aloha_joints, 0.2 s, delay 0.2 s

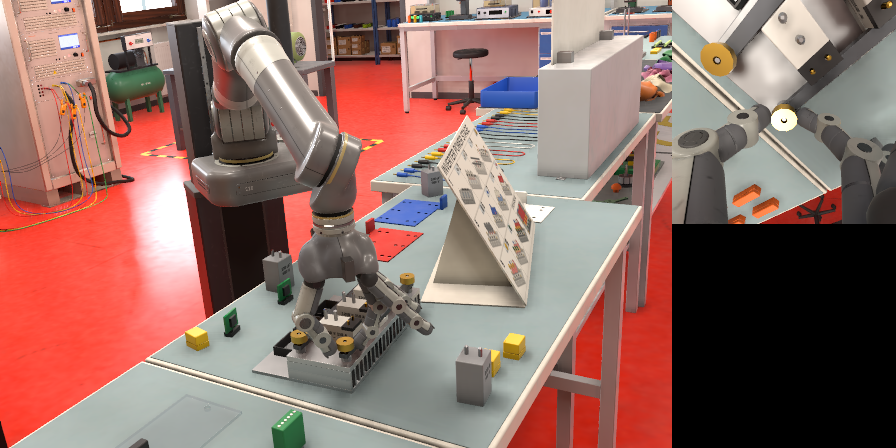R joints 16 54 17 66 -36 74 -101, 751 -81 81, 0 1 -100, 14 99 0, 24, tips 0 -26 176, 30 124 158, 0 22 179, -30 119 162. Torso joints 724. Base. Camera 1642 -448 606, -87 36 -34, 41 91 -8
[0.283, 0.945, 0.304, 1.148, -0.630, 1.285, -1.761, 0.16, 0.000, -0.026, 0.176, 0.030, 0.124, 0.158, 0.000, 0.022, 0.179, -0.030, 0.119, 0.162, 0.724, 0.000, 0.000, 0.000]

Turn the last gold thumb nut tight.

[0.205, 0.928, 0.159, 1.153, -0.492, 1.260, -1.086, 0.03, 0.000, -0.018, 0.173, 0.030, 0.116, 0.164, 0.000, 0.005, 0.172, -0.030, 0.115, 0.165, 0.724, 0.000, 0.000, 0.000]
